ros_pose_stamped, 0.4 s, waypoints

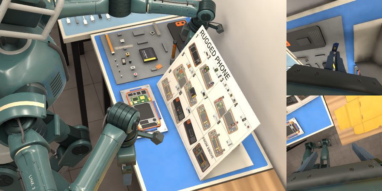R 300 -328 253, 0 0 -100, 0 -100 0, 110. L 596 219 75, -25 7 -97, -29 -96 0, 7. Base. Camera 233 -949 1360, 11 60 -79, 99 -14 2
right_pose: {position: {x: 0.2998, y: -0.3284, z: 0.2533}, orientation: {x: -1.000, y: 0.000, z: 0.000, w: 0.000}}
right_gripper: {position: 0.1100}
left_pose: {position: {x: 0.5964, y: 0.2192, z: 0.0745}, orientation: {x: -0.981, y: 0.147, z: 0.129, w: 0.018}}
left_gripper: {position: 0.0073}
base: {forward: 0.0000, left: 0.0000, turn_left: 0.000}

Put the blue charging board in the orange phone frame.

right_pose: {position: {x: 0.3002, y: -0.3281, z: 0.2533}, orientation: {x: -1.000, y: 0.000, z: 0.000, w: 0.000}}
left_pose: {position: {x: 0.5970, y: 0.2510, z: 0.0838}, orientation: {x: -0.982, y: 0.135, z: 0.128, w: 0.016}}
left_gripper: {position: 0.0049}
